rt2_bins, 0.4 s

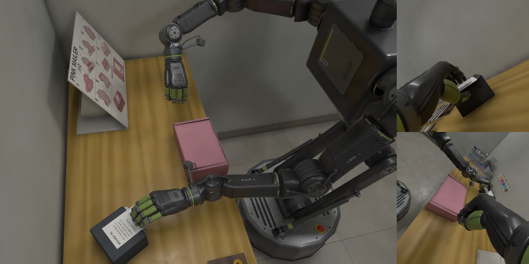R 536 -163 904, 0 11 -99, 4 99 11, 0, tips 15 41 124, 21 51 126, 4 49 125, -12 51 122, -28 53 109. L 732 215 839, 80 17 -58, -57 -12 -81, 29, tips 15 -25 124, 21 -69 125, 4 -69 125, -12 -69 122, -27 -71 109. Base. Camera 688 620 1680, -17 -62 -77, -97 23 4

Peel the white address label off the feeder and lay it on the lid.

0 128 128 128 128 128 128 255 128 128 128 128 128 128 128 128 128 128 128 128 128 128 128 128 128 128 128 128 128 212 128 126 128 128 131 128 128 132 128 128 132 128 128 132 128 128 128 128
